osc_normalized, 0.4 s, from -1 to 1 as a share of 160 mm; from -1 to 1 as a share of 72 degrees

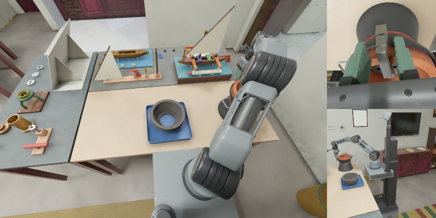R 538 -326 216, 0 0 -100, 18 -98 0, 36. Base. Head -5 57. Camera 10 151 739, 54 -4 -84, -8 -100 -1

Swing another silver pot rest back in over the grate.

[-0.258, 0.088, 0.228, 0.001, -0.001, 0.090, 0.24, 0.000, 0.000, 0.000, 0.000, 0.000]
